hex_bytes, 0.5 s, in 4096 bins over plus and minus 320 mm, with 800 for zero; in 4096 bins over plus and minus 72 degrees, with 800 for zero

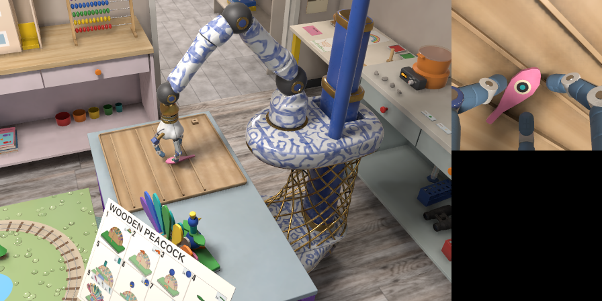R -172 1093 1362, 0 100 0, -52 0 86, 48, tips 0 -32 147, 28 16 147, -28 16 147. Base. Camera 1140, 1 62 78, 100 -2 0

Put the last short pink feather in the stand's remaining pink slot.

8017FF894800800800A87800800800800800800800800800800800800
